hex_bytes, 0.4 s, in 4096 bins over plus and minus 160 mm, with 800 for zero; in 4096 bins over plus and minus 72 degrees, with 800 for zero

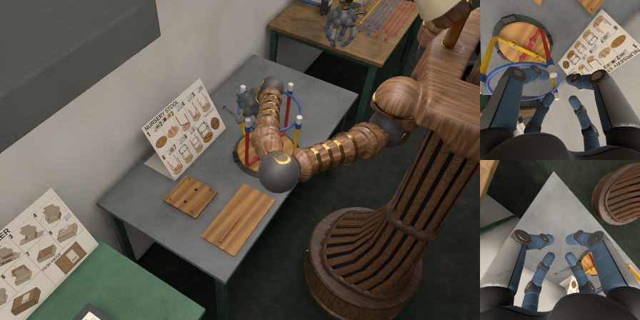R 482 1190 1808, 0 100 0, -57 0 -82, 40, tips 0 -30 179, 30 0 179, 0 30 179, -30 0 179. L 43 1165 1257, -25 85 46, -73 15 -66, 42, tips 0 31 179, 42 0 179, 0 -31 179, -43 0 179. Base. Camera 1579, 1 75 66, 100 -1 0

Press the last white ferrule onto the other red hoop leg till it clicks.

8007FC802800800800CB380080080080080080080080080080080080075176688677494F76CD0B80080580D7C88008048007FF80C838800804800800800
